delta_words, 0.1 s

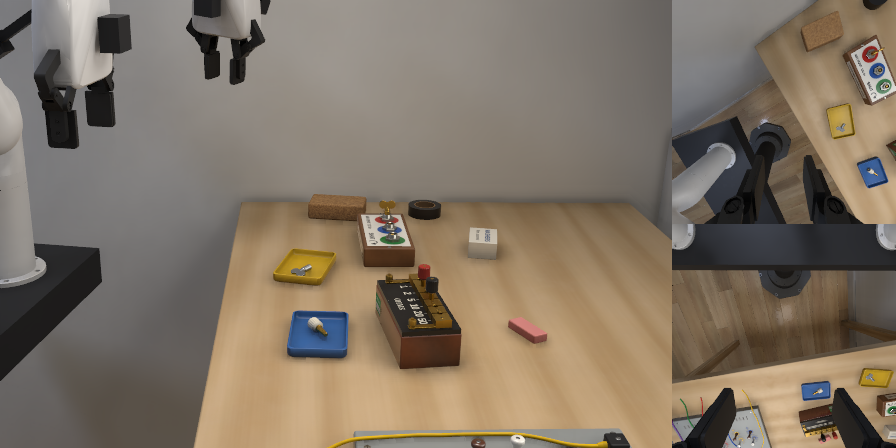R -271 222 930, 0 100 0, 15 0 99, 89. L -168 224 1353, -4 100 8, 88 7 -48, 39. Camera 520, 1 34 94, 100 -2 0

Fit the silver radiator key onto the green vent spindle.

R left 6 down 1 near 14 tipaway 0 L right 6 down 5 away 5 tipaway 1 cw 22
